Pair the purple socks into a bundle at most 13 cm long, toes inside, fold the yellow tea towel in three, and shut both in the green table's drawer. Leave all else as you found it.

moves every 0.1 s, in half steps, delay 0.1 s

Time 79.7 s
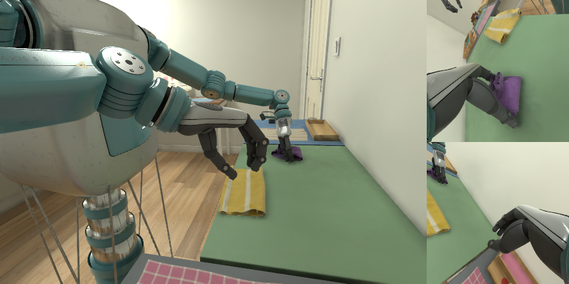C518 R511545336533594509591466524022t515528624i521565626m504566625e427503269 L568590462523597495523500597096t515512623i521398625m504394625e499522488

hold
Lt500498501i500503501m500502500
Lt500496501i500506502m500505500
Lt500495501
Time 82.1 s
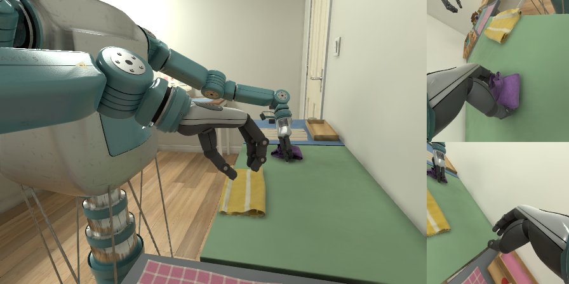C518 R511545336533594509591466524022t515528624i521565626m504566625e427503269 L568589462523597495523500597066t514492624i521397625m504424625e499522488

Lt501495500m500505500
Lm500505500
Lt500496500m500506500
Lt500496500m500506500
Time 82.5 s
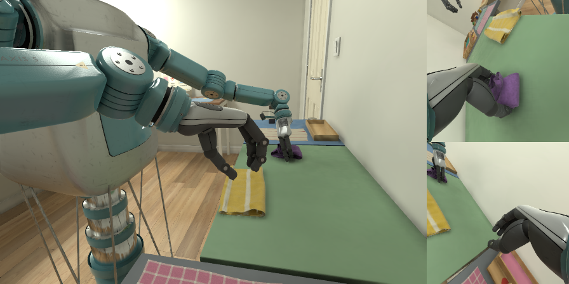C518 R511545336533594509591466524022t515528624i521565626m504566625e427503269 L568589462523597495523500597060t515489624i521397625m504430626e499522488

Lm500506500
Lt501496500m500506500
Lt501496500m500506499
Lm500506499
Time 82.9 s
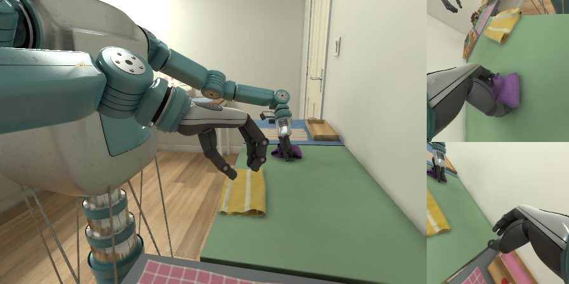C518 R511545336533594509591466524022t515528624i521565626m504566625e427503269 L568589462523597495523500597055t514487624i521397625m504436626e499522488

Lt501496500m500506500
Lm500505500
Lt501496500m500505500
Lt501496500m500506500
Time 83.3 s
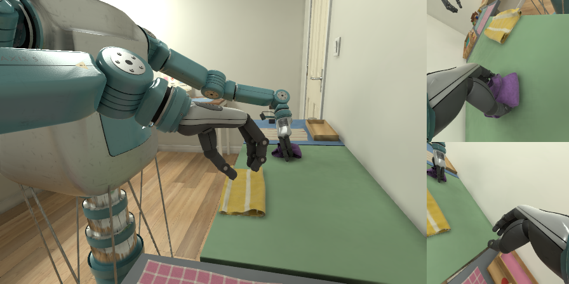C518 R511545336533594509591466524022t515528624i521565626m504566625e427503269 L568589462523597495523500597050t515485624i521397625m504443626e499522488

Lm500506500
Lt501496500m500506500
Lt500496500m500506499
Lt500495500
